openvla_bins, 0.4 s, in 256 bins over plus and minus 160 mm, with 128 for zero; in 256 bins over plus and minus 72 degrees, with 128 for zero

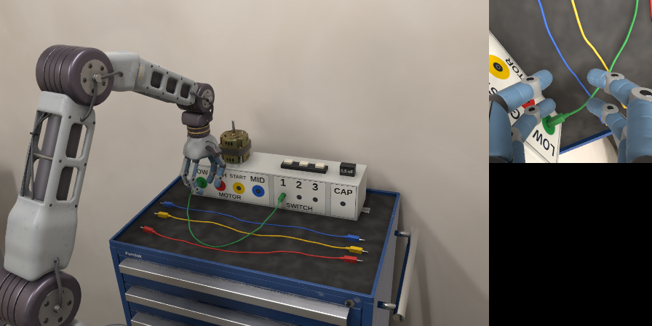R -109 58 1354, 6 90 44, -78 32 -53, 37, tips 19 -27 146, 18 26 147, -18 27 146, -18 -26 146. Camera 737, -6 -89 -44

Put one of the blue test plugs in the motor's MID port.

66 136 157 126 98 114 76 128 128 128 128 128 128 128 128 128 128 128 128
